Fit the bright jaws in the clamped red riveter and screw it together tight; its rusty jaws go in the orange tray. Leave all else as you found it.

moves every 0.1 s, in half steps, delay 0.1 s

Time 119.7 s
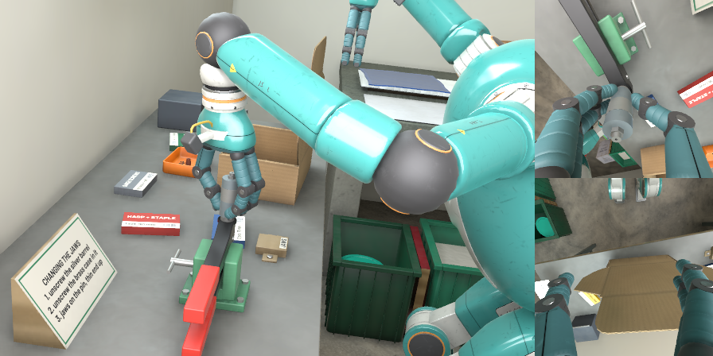C521 R550551571500600501477501403126t500425646i512574647m488574647e574508640 L495592461509599506420504560016t500516645i512484646m488481647e547557416

L503508505
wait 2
L503504505500498500500t500491497i500510497m500507499
Lt500499500i500501500m500501500e503490499
Lt500502500i500499500m500499500
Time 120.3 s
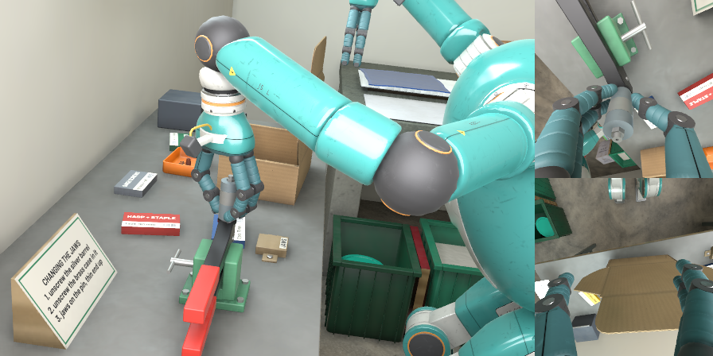C521 R550551571500600501477501403126t500425646i512574647m488574647e574508640 L495593461509599506420504560016t500516645i512484646m488481647e547557416

L505504504500498500500t500503500i500498500m500497500e508486494
L503504503500496500500t500504499i500497499m500496499e506492496
L501498503500494500500t500506500i500494500m500494500e500494500
L501490503497490503500t500507501i500493500
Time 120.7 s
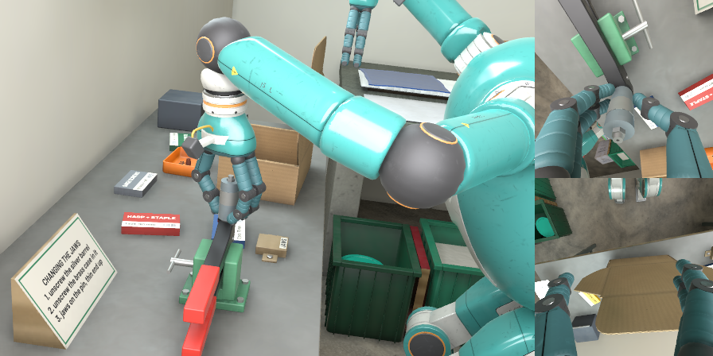C521 R550551571500600501477501403126t500425646i512574647m488574647e574508640 L495594461509599506419504559023t500520645i512480646m488479647e548555415

L502482501494484506500t500505501i500493500m500498500
L502478501493480508500i500498500
L502476501493478508500e507476498
L502476501494478506500e509468497
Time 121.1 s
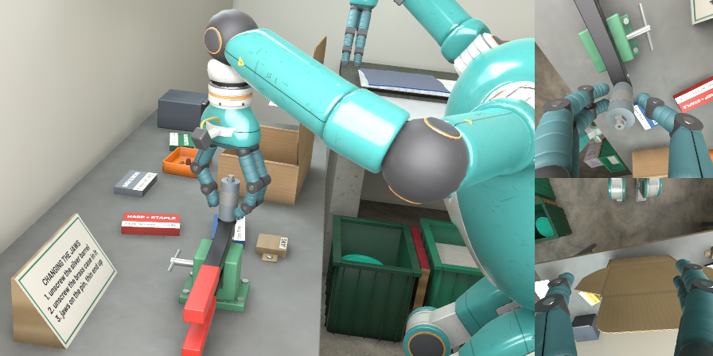C521 R550551571499600501477501403126t500425646i512574647m488574647e574508640 L495591462505600504413503550034t500526646i512473646m488475647e549553415

L502480501496480507500e504478499
L500488500e505490497
hold
hold
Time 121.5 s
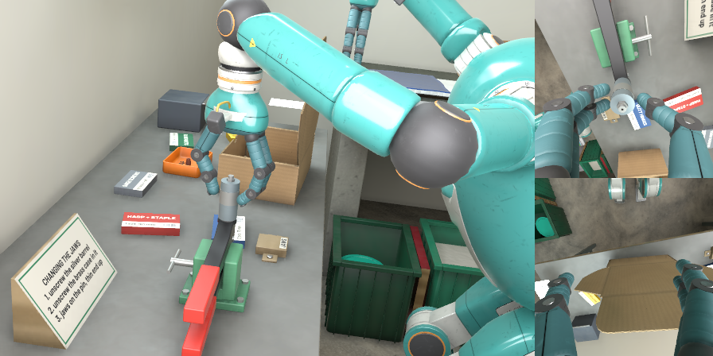C521 R550551571499600501477501403126t500425646i512574647m488574647e574508640 L495587462500600501408500538034t500526646i512475646m488475647e550548415

hold
L501500498500454500500
L501498498500406500500
L501500498500388500500
